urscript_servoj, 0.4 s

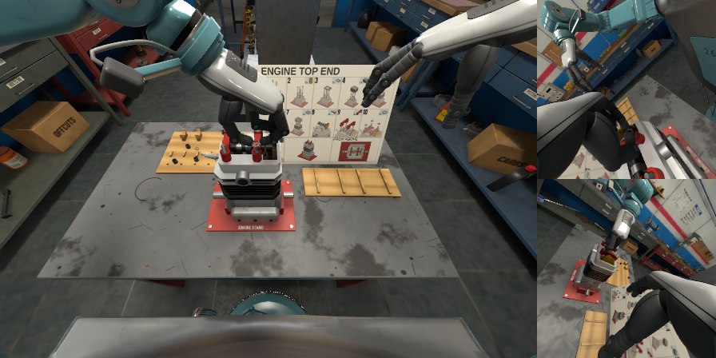R joints 123 67 -79 117 115 -76 -4, 431 -216 329, 0 0 -100, 50 87 0, 96, tips 16 -12 123, 21 105 124, 4 106 126. L joints 120 35 -86 115 114 -60 -8, 406 19 278, 0 0 -100, -4 100 0, 4, tips 18 -33 107, 18 -58 108, 7 -45 65. Torso joints 214. Base. Head 0 55. Camera 181 0 496, 57 0 -82, 0 -100 0
servoj([2.1541, 1.1724, -1.3801, 2.0475, 2.0137, -1.3212, -0.0727]) # right
rq_move(0) # right
set_thumb([0.016, -0.012, 0.123]) # right
set_index([0.021, 0.105, 0.124]) # right
set_middle([0.004, 0.106, 0.126]) # right
servoj([2.0912, 0.6157, -1.5015, 2.0006, 1.9816, -1.0470, -0.1344]) # left
rq_move(245) # left
set_thumb([0.018, -0.033, 0.107]) # left
set_index([0.018, -0.058, 0.108]) # left
set_middle([0.007, -0.045, 0.065]) # left
set_torso([0.214])
set_base([0.000, 0.000, 0.0000])
set_head([0.0014, 0.9589])

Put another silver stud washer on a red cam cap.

rq_move(1) # right
set_thumb([0.016, -0.013, 0.123]) # right
set_index([0.021, 0.106, 0.124]) # right
set_middle([0.004, 0.107, 0.126]) # right
servoj([2.0787, 0.6132, -1.5015, 1.9895, 1.9892, -1.0507, -0.1523]) # left
rq_move(255) # left
set_thumb([0.018, -0.036, 0.106]) # left
set_index([0.020, -0.053, 0.106]) # left
set_head([-0.0007, 0.9600])
